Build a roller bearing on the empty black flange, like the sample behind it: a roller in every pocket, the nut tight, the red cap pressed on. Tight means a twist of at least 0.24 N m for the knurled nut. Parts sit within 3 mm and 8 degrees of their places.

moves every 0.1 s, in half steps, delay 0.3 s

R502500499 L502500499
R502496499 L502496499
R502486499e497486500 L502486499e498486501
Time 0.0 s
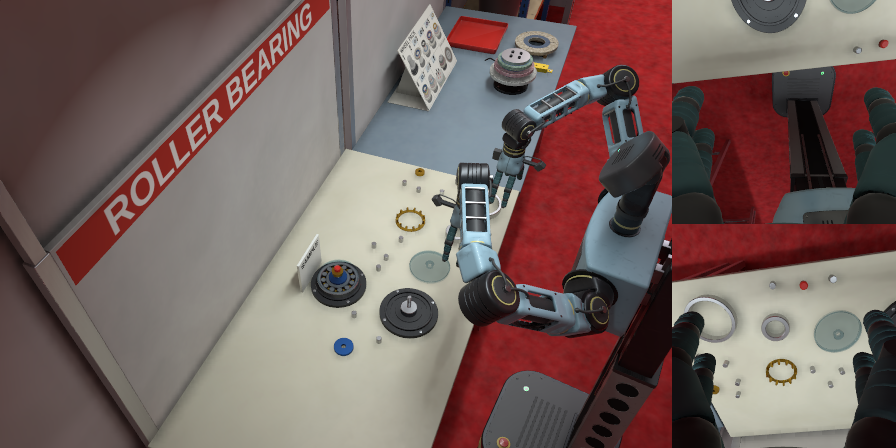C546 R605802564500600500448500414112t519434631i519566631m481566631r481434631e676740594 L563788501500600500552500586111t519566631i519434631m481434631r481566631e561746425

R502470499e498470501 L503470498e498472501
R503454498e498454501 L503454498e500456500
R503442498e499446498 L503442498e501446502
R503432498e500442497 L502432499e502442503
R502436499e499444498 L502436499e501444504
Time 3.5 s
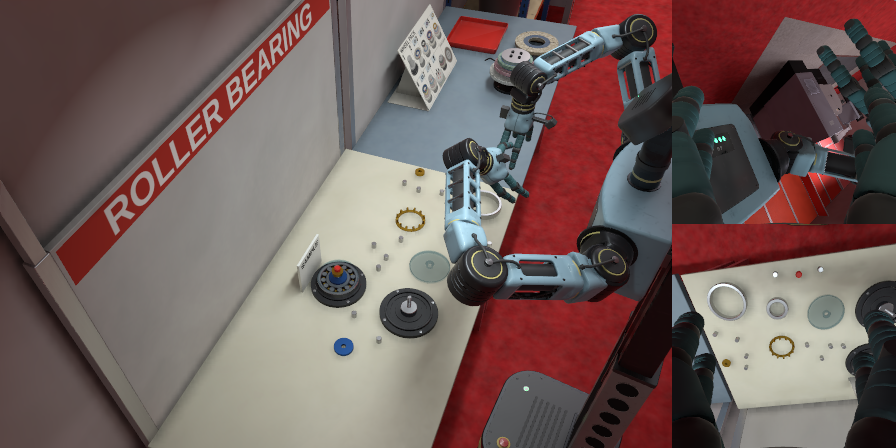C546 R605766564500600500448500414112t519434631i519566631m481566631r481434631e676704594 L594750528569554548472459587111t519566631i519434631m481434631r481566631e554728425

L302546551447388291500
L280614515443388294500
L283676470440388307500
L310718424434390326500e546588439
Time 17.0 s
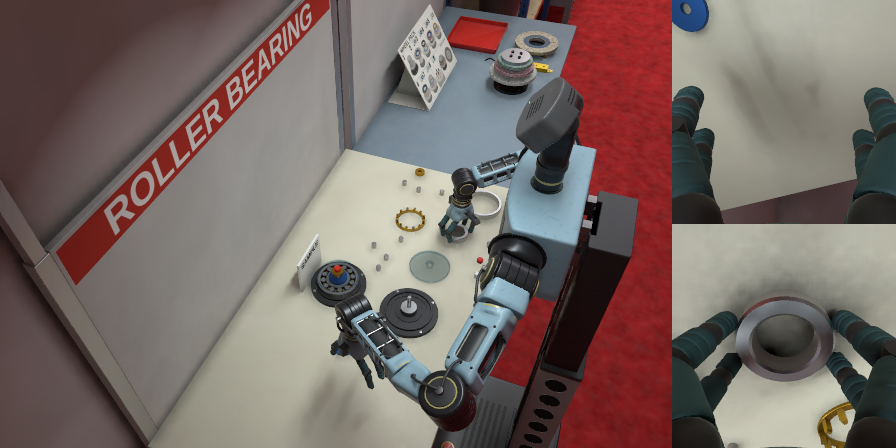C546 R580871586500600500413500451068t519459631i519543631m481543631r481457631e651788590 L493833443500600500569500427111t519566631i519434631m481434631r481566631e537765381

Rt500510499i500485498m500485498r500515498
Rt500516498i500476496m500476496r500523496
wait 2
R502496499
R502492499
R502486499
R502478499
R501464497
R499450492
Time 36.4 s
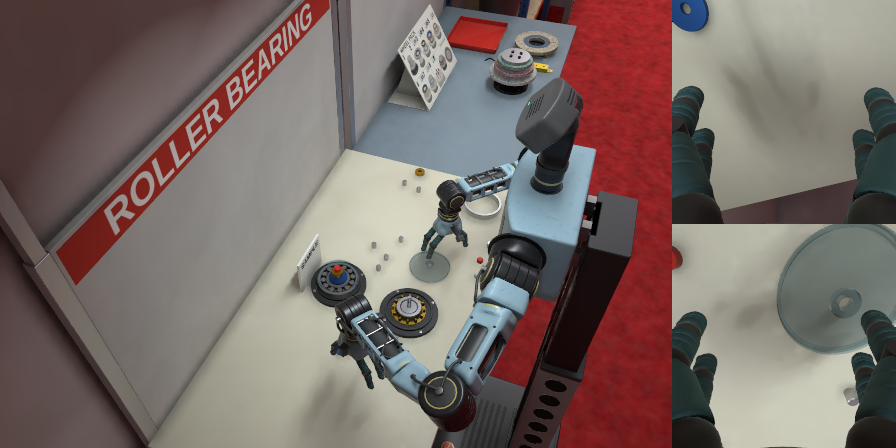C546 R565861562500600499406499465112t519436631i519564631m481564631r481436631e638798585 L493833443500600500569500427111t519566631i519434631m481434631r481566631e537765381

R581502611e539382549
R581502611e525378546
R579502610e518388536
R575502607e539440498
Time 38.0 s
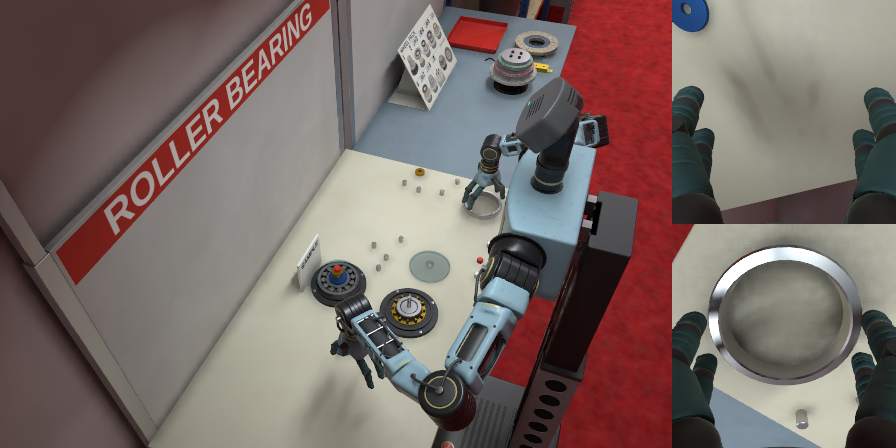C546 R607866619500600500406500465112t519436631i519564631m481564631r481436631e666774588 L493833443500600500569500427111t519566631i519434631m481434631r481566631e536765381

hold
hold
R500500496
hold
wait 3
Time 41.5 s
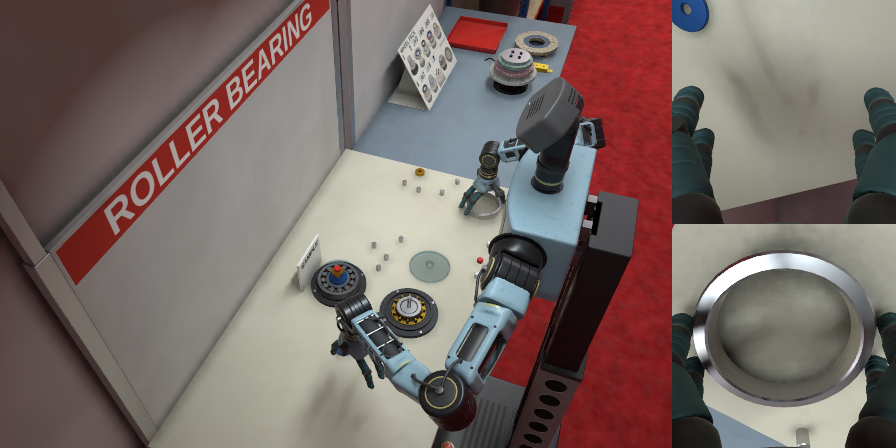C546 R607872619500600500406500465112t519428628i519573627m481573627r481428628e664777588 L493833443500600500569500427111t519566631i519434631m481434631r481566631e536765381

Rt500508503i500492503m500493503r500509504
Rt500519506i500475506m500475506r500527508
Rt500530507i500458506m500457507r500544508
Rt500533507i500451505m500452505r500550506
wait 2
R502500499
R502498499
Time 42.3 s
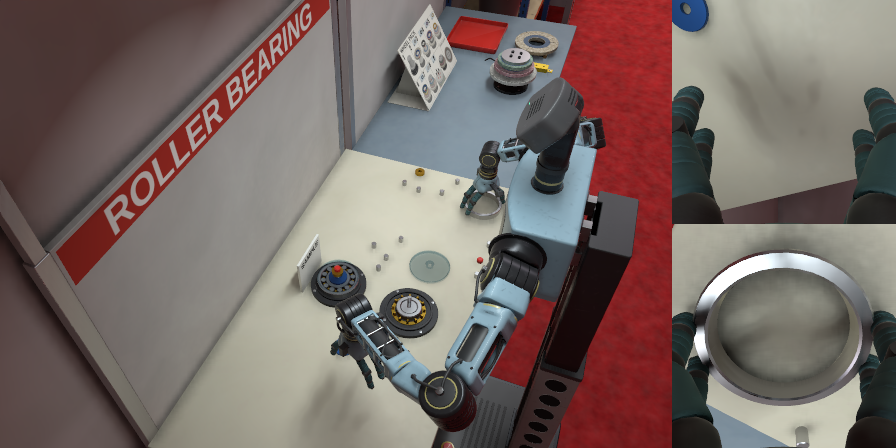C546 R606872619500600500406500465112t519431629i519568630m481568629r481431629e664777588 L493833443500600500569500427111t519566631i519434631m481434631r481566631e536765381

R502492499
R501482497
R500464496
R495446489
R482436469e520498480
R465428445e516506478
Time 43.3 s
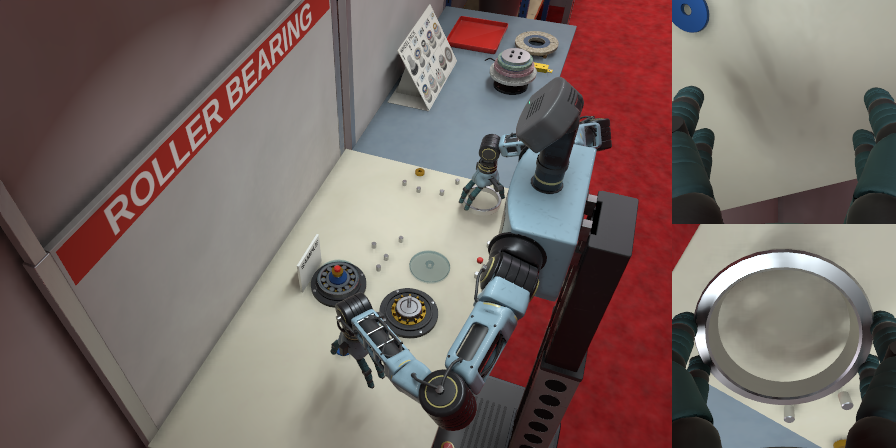C546 R603861613500600500406500465112t519432629i519568630m481568629r481431629e667775586 L493833443500600500569500427111t519566631i519434631m481434631r481566631e537765381

R426480386
R426482386
R426482386e442562497
R426482386e433568492
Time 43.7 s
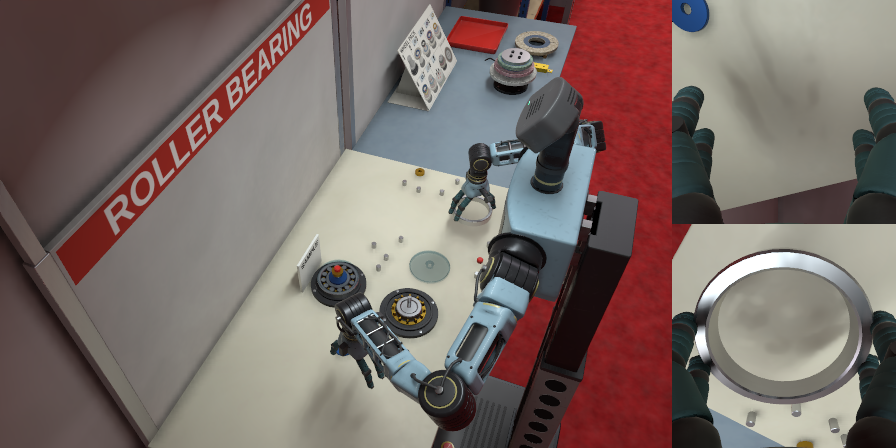C546 R591856596501600501406501465112t519432629i519568630m481568630r481431629e664778586 L493833443500600500569500427111t519566631i519434631m481434631r481566631e536765381

R425480384e426572485
R426480386e418576473
R424480387
R426480386
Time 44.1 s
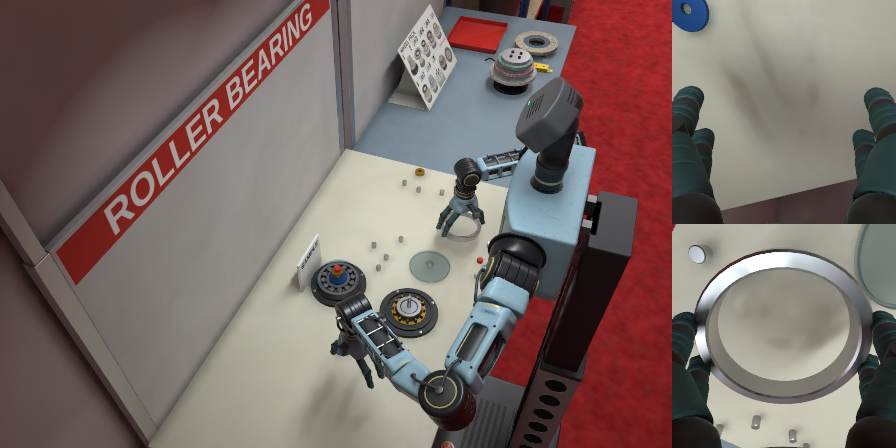C546 R578854577501600501406501465112t519432629i519568630m481568630r481431629e655788587 L493833443500600500569500427111t519566631i519434631m481434631r481566631e536765381

R426480386
R426480386
R426480386t499531506i501451504r501546505
R426480386
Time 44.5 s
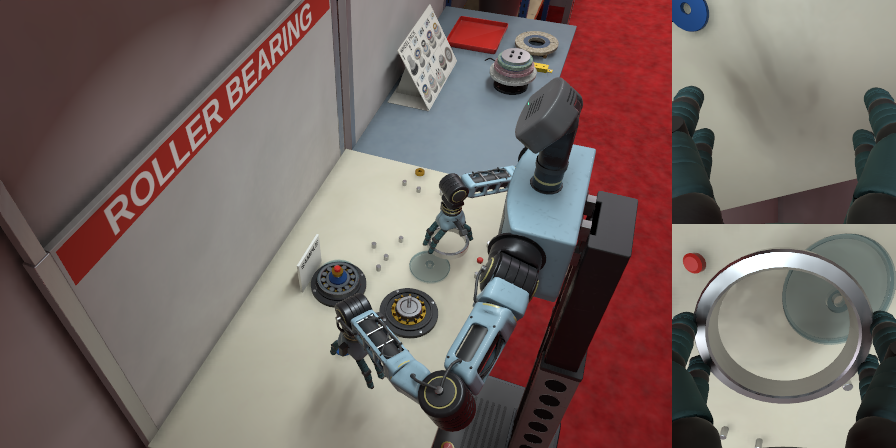C546 R565852557501600501406501465112t519432629i519568630m481568630r481431629e640801581 L493833443500600500569500427111t519566631i519434631m481434631r481566631e536765381

R429480387
R429480387
R430480389
R429484392
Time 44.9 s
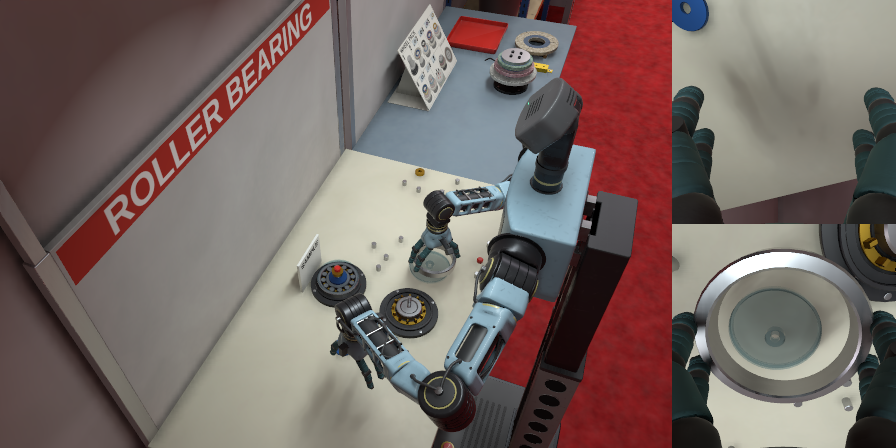C546 R552850538501600501406501465112t519432629i519568630m481568630r481431629e623810570 L493833443500600500569500427111t519566631i519434631m481434631r481566631e537765381

R434502398
R444522411
R462544438i501450504m501452504r501545505
R480556463
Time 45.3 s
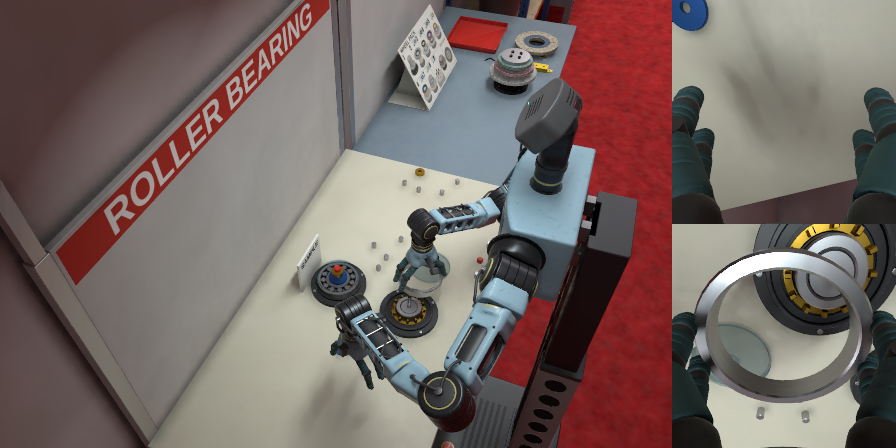C546 R540848519501600501406501465112t519432629i519568630m481568630r481431629e606812557 L493833443500600500569500427111t519566631i519434631m481434631r481566631e537765381

R494556485
R501546497
R504528500
hold
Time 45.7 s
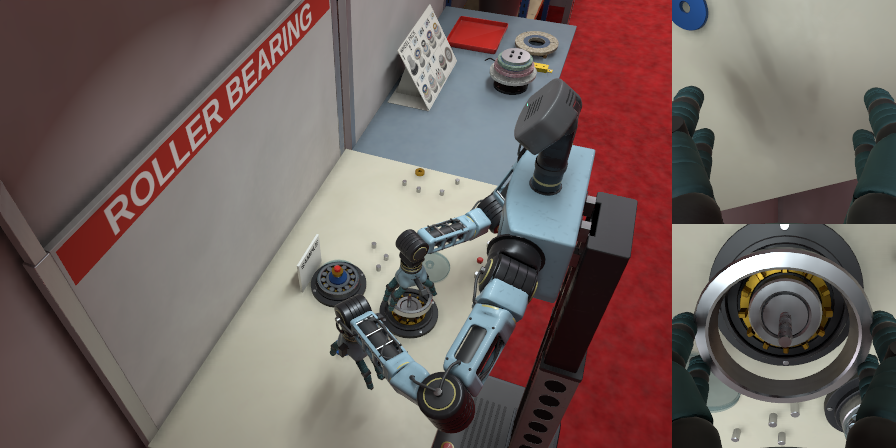C546 R533856509501600501406501465112t519431629i519568630m481568630r481431629e598811548 L493833442500600500569500427111t519566631i519434631m481434631r481566631e537765381

hold
hold
Ri501450504m501452504r501544505
hold
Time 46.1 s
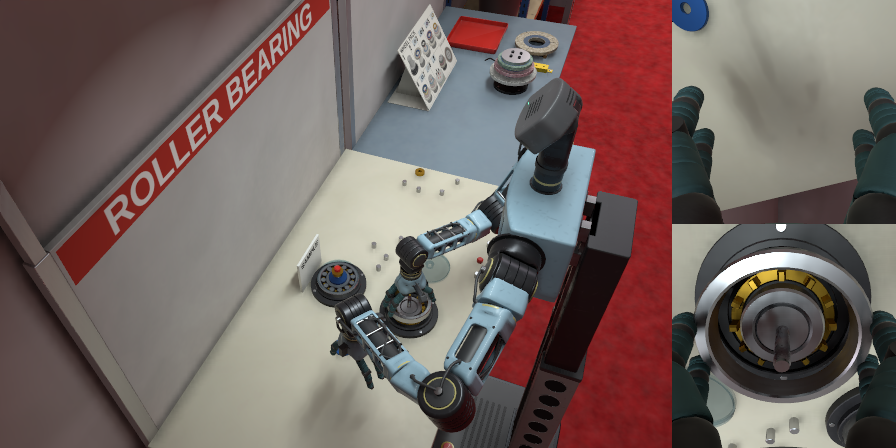C546 R533861508500600500406500465112t519431629i519568630m481568630r481431629e598812547 L493833443500600500569500427111t519566631i519434631m481434631r481566631e537765381

hold
hold
R504494505
hold
Ri501449504m501452504r501544506
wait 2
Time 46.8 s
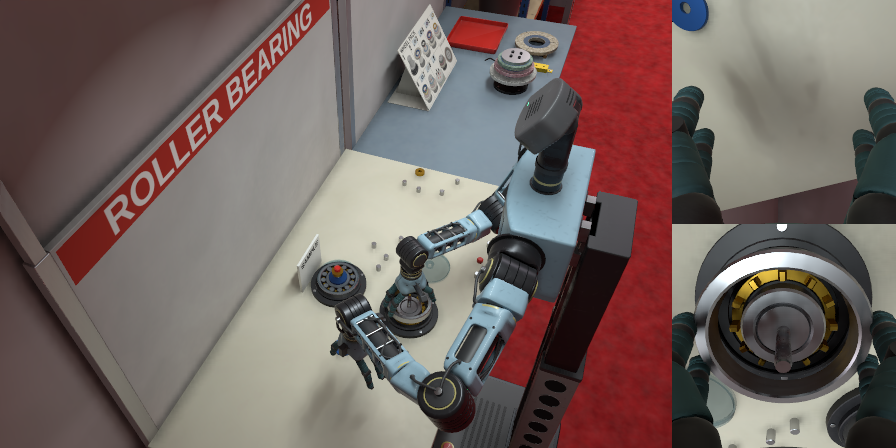C546 R533861509500600500406500465112t519431629i519568630m481568630r481431629e599812548 L493833443500600500569500427111t519566631i519434631m481434631r481566631e537765381

hold
R503498501
R503502501i501449504m501452504r501543506
R503506501
R503508501
R503508501i501449504m501452504r501543506
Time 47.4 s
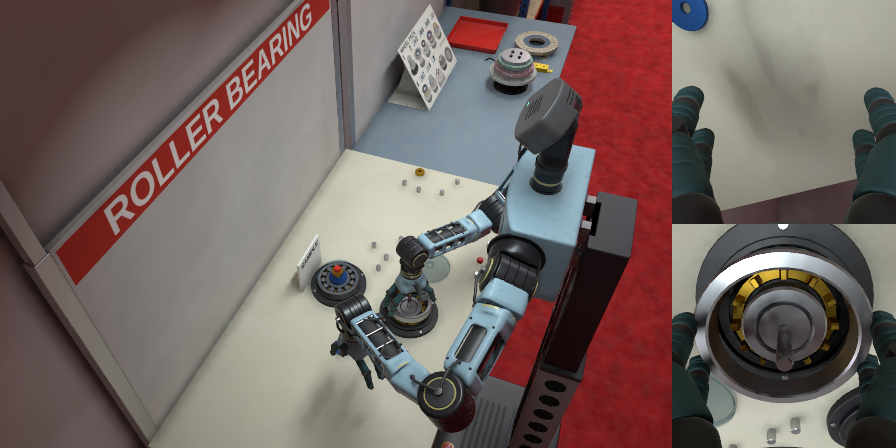C546 R533861509500600500406500465112t519431629i519568630m481568630r481431629e599812548 L493833443500600500569500427111t519566631i519434631m481434631r481566631e537765381

R503508501i501449504m501452504r501543506
R503508501i501449504m501452504r501543506
R503510501i501448504m501452504r501543506
R503510501i501448504m501452504r501543506
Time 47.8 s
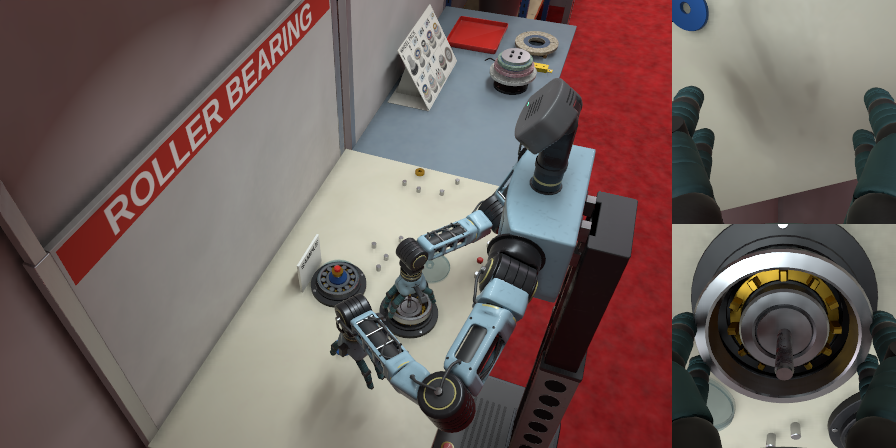C546 R533863509500600500406500465112t519431629i519568630m481568630r481431629e599812548 L493833443500600500569500427111t519566631i519434631m481434631r481566631e537765381

R503510501i501448504m501452504r501543506
R503508501i501448504m501452504r501543506
R502508499i501448504m501452504r501543506
Ri501448504m501452504r501543506
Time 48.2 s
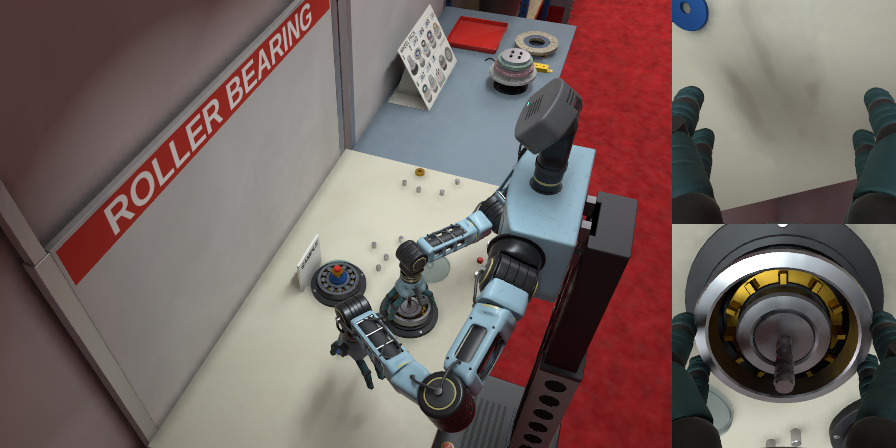C546 R533866509500600500406500465112t519431629i519568630m481568630r481431629e599812548 L493833443500600500569500427111t519566631i519434631m481434631r481566631e537765381

R503502501i501448504m501452504r501542506
Ri501448504m501452504r501543506
Ri501448504m501452504r501542506
Ri501448504m501452504r501542506
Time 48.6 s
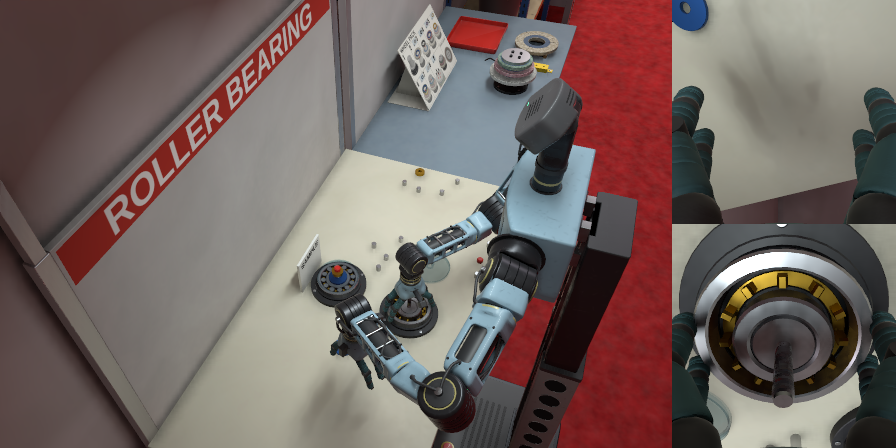C546 R533868509500600500406500465112t519431629i519568630m481568630r481431629e599812547 L493833443500600500569500427111t519566631i519434631m481434631r481566631e537765381

Ri501448504m501452504r501542506
R503500501t499523506i501461506m501464506r501532507
Rt500507503i500487504m500488504r500510504
R503502501t500499499i500501499m500501500r500499499
R503500501t500497498i500503498m500503499r500497498
R504498500t500496497i500505497m500505498r500496497
R503490501t500491494i500510494m500512492r500491494
R503482501r500493495
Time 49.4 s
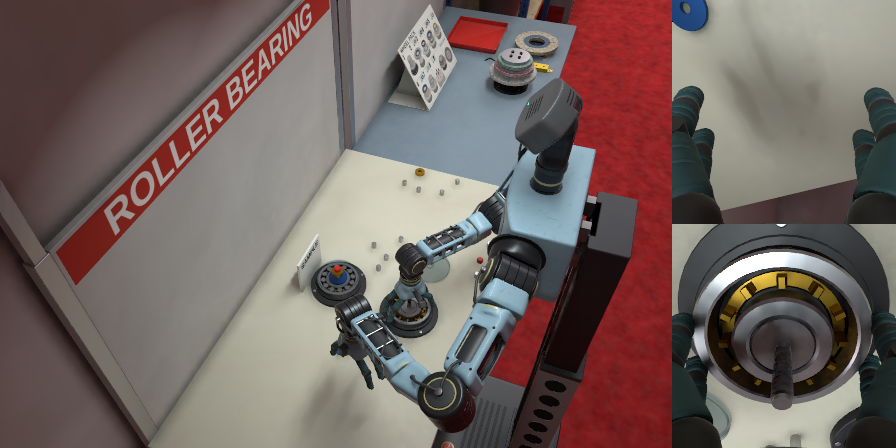C546 R533868509500600500406501465112t519429628i519569629m481569629r481429628e599812547 L493833443500600500569500427111t519566631i519434631m481434631r481566631e537765381

R503468501t500496497i500506496m500506495r500496497
R503460501m500501499
R503468501t500501501
R503482501t500500501
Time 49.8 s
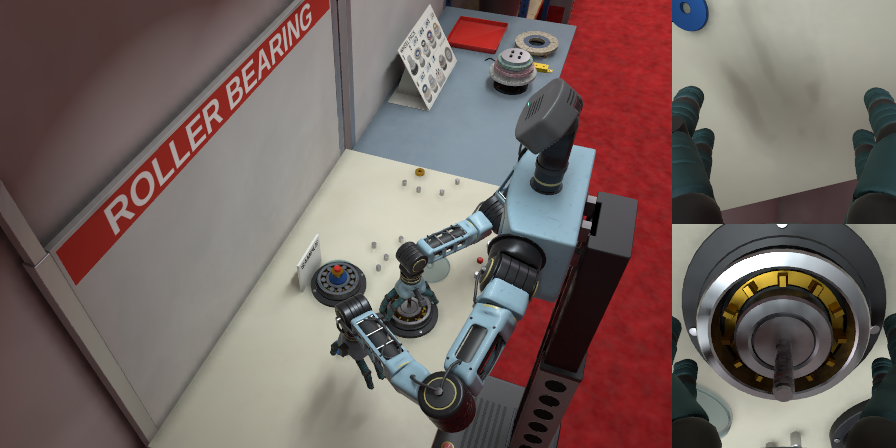C546 R533866509500600500406500465112t519421622i519578624m481580623r481422623e599812547 L493833443500600500569500427111t519566631i519434631m481434631r481566631e537765381

hold
hold
hold
hold
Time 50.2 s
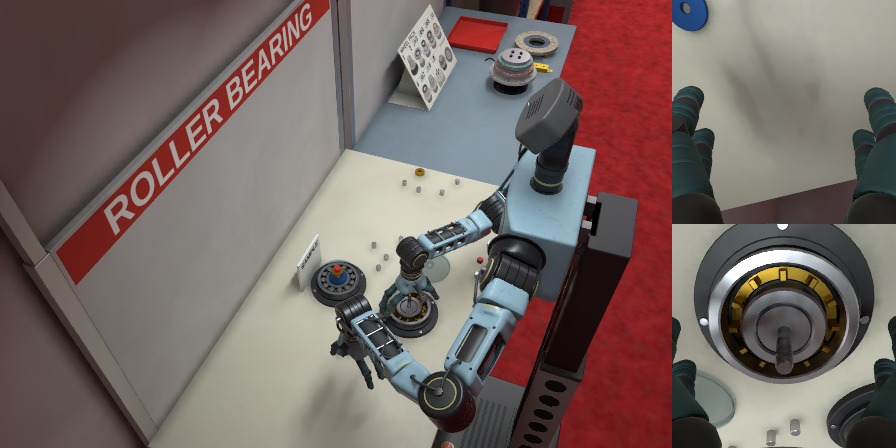C546 R533861509500600500406500465112t519421623i519579623m481580623r481421623e599812548 L493833443500600500569500427111t519566631i519434631m481434631r481566631e537765381

R500492504501486502500t500513508i500489508m500488508r500510507 Lt500488500i500512500m500512500r500488500
R498484510501474502500
R490482522500462500500t500513506i500488507m500487507r500511507 Lt500489500i500511500m500511500r500489500
R482486534500456500500t500514502i500485503m500486503r500512504 L503500503500498500500t500490499i500510499m500510499r500490499
R478492545500452500500t500512500i500485501m500487501r500512502 L508510514500490500500t500489500i500511500m500511500r500489500
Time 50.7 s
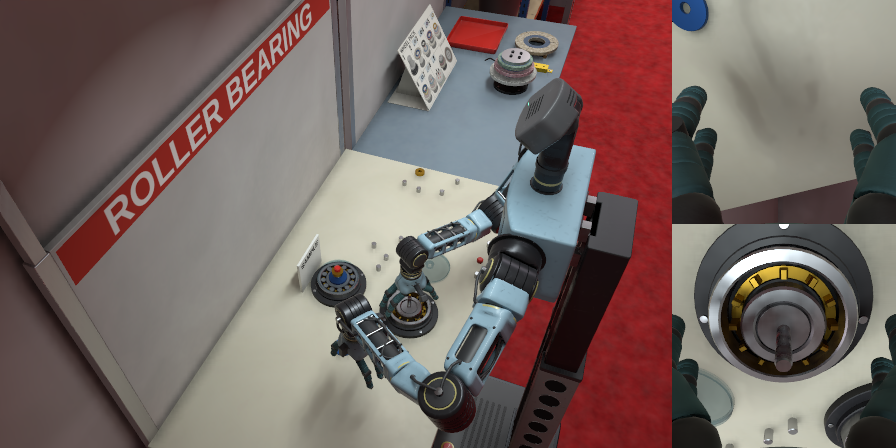C546 R533861509500600500407500463112t519423625i519578624m481578624r481423624e599812548 L493833443500600500569500427111t519563631i519436631m481436631r481564631e537765381

R474496551500452500500t500512500i500487501m500487501r500512501 L515522529500480500500t500489500i500511500m500511500r500489500
R472500551500452500500t500511500i500488500m500488500r500512500 L523538549500472500500t500488500i500512500m500512500r500488500
R470502552500452500500t500512500i500488500m500488500r500512500 L528552564500466500500t500488500i500511500m500511500r500489500
R470504552500452500500t500512500i500489500m500489500r500511500 L534564577498462501500t500489500i500511500m500511500r500489500
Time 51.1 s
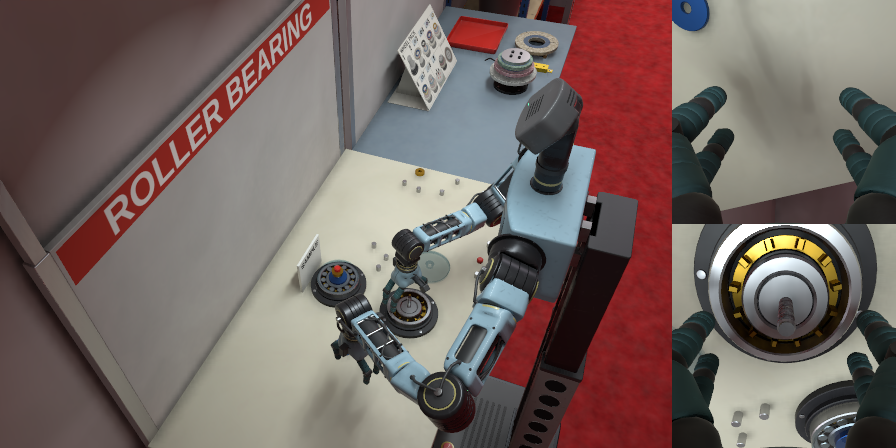C546 R529859515500600500421500439099t519444631i519558631m481559631r481439631e596810553 L494834444500600500571500430077t519546631i519452631m481452631r481548631e536766381

R471502554500452500500t500512500i500488500m500489500r500511500 L537570584499462503500t500495500i500505500m500505500r500495500
R473504553500452500500t500512500i500488500m500488500r500511500 L540572587501462502500t500496500i500505500m500505500r500495500
R473504553500452500500t500510500i500488500m500489500r500511500 L540572587501462502500t500499500i500502500m500502500r500498500
R472504551500452500500t500505500i500490500m500489500r500511500 L539568585501462502500t500492498i500512498m500512498r500488498
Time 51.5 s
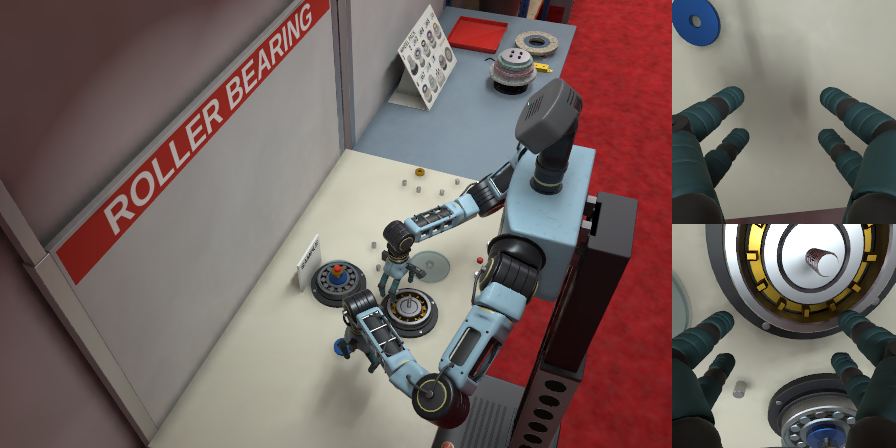C546 R524859523500600500441500419072t519458631i519545631m481546631r481452631e592807560 L498844454501600500584499445051t519532631i519465631m481465631r481535631e535777387

R472502551501452502500t500503500i500495500m500495500r500510500 L537564580501462502500t500499500i500503500m500503500r500497500
R472502551501452502500i500496500m500495500r500505500 L532556569501462502500t500493499i500511498m500511498r500489498
R472502551501450502500t500502499i500497499m500497499 L528548560501462502500t500503501i500498501m500498501r500502501
R472504551500450500500t500507498i500489498m500489498r500509498 L524538544501468502500i500497500m500497500r500503500
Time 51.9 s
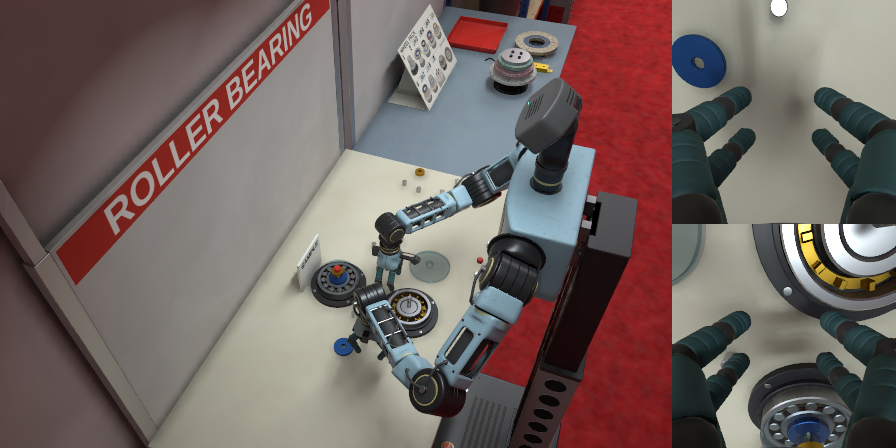C546 R519860532500600500467500406048t519469631i519533631m481533631r481465631e588804565 L504856469500600500594500465040t519527630i519471631m481471631r481529631e536791399

R472504551500452500500t499500500i500499500m500499500r500502500 L517528534501476502500
R473506549500452500500t500498501 L511516519500486500500i500497500m500497500r500503500
R476508545500452500500
R479512537501452502500
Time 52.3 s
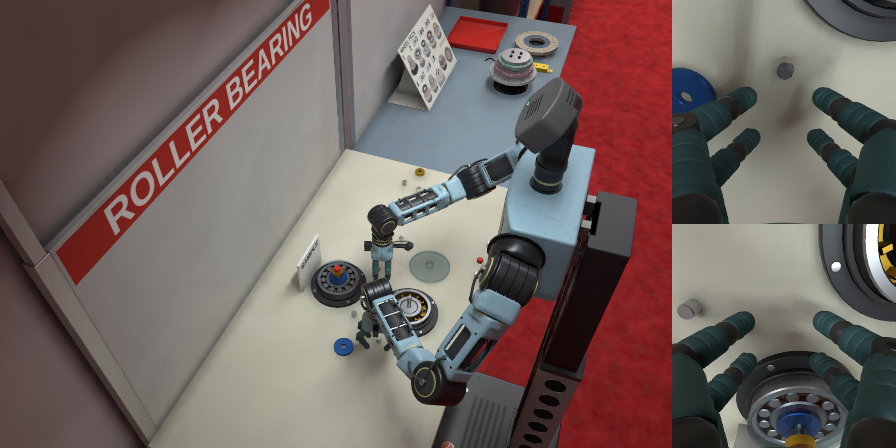C546 R514861540500600500492500400041t519472630i519529631m481529631r481469631e585800569 L508863478500600500599500484039t519528631i519473631m481473631r481527631e538799408

R483514531501452502500r500499500
R489516520501460502500
R495514513501468502500
hold
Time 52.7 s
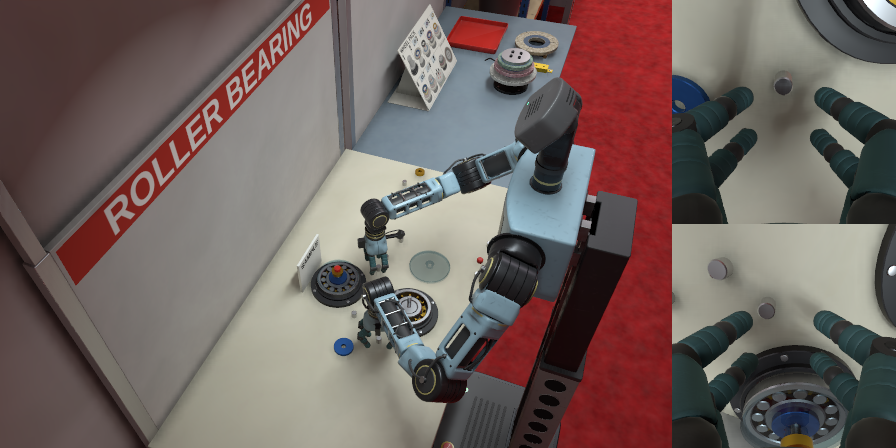C546 R509863548500600500524500403044t519470631i519529631m481529631r481471631e582796572 L509866480500600499599500490043t519530631i519470631m481470631r481530631e539801411

hold
R502500499500498500500
hold
hold
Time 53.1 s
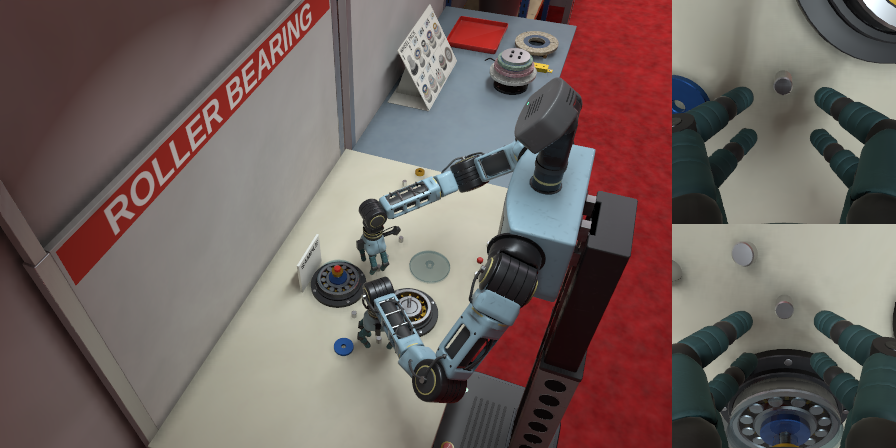C546 R508865550500600500540500408044t519470631i519529631m481530631r481470631e580795572 L509866480500600500599500490043t519530631i519470631m481470631r481530631e539801411

hold
hold
L501514502503498501500t500494500i500506500m500506500r500494500
L500526504t500488500i500512500m500512500r500488500
L500530504t500488500
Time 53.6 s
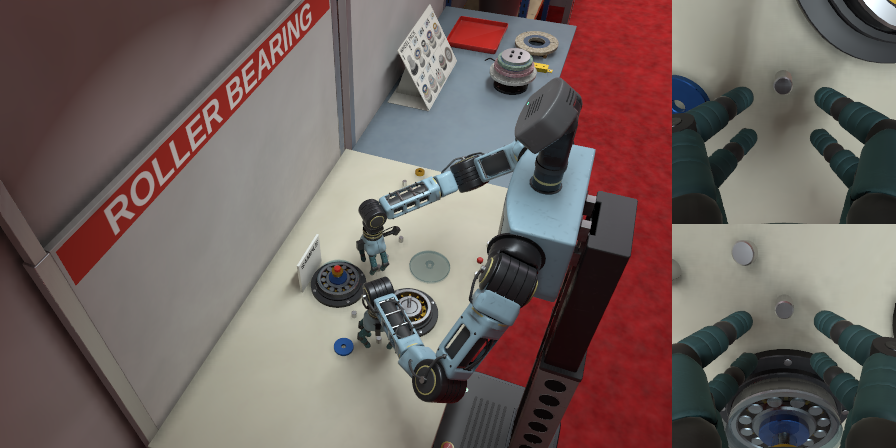C546 R508865550500600500541500409044t519470631i519529631m481530631r481470631e580795572 L509866480500600500599500490043t519530631i519470631m481470631r481530631e539801411

R503500501 L501524502t500488500i500512500m500512500r500488500
L503516501t500494500i500505500m500505500r500495500
L502508499t500496500i500505500m500505500r500495500
Lt500495498i500506498m500506498r500494498
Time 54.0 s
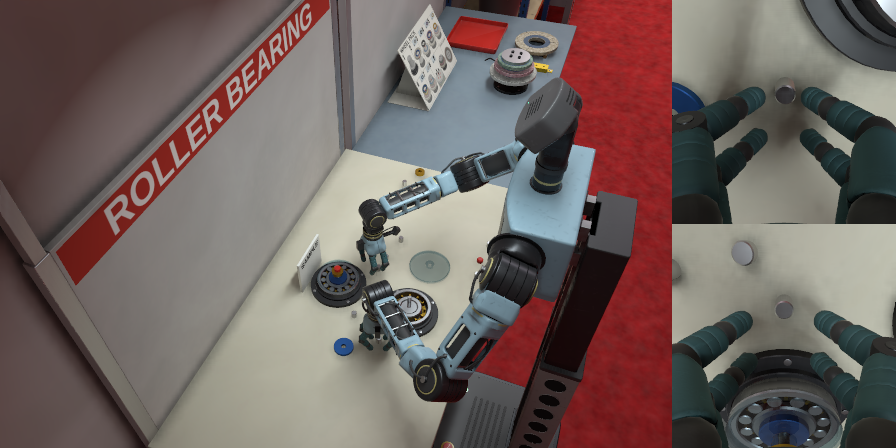C546 R508865550500600500541500409044t519470631i519529631m481530631r481470631e580795572 L509870481500600500600500491022t519518631i519480631m481480631r481520631e540801411

Lt500487494i500519492m500518492r500482492
Lt500480490i500529484m500527485r500473485
Lt500483491i500527486m500521488r500479488
Lt500484493i500525487m500515492r500485492
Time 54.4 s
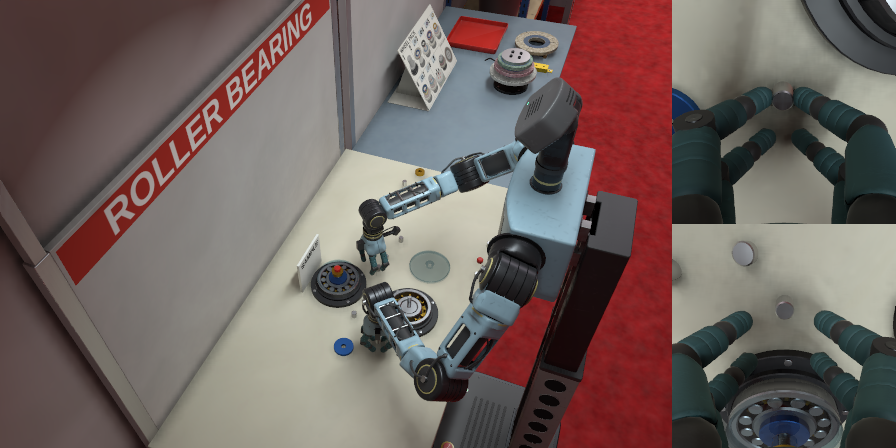C546 R508865550500600500541500409044t519470631i519529631m481530631r481470631e580795572 L509871481500600501600500491012t519513631i519485631m481487630r481513630e540802412

Lt500485493i500524488m500514493r500486493
Lt500486494i500523489m500513494r500487494
L502496499
L502490499t500487495i500522490m500512494r500488494
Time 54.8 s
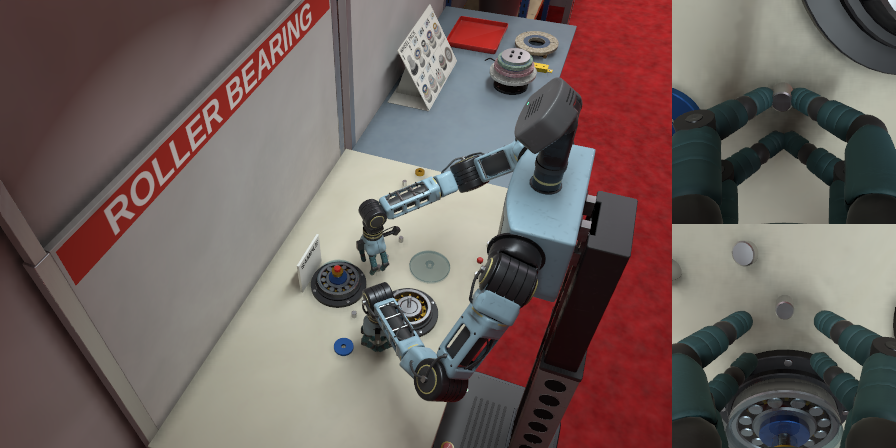C546 R508865550500600500541500409044t519470631i519529631m481530631r481470631e580795572 L509871481500600501600500491009t519511630i519486630m481495627r481505627e540802412

L502484499i500521490m500511494r500489494
L503474501500494500500t500488495i500520491m500510495r500490495
L505460502500482500500t500489496i500518492m500508496r500492496
L521448508500470500500t500490496i500517493m500507497r500493497
L545440518500462500500t500491496i500515493m500506497r500494497
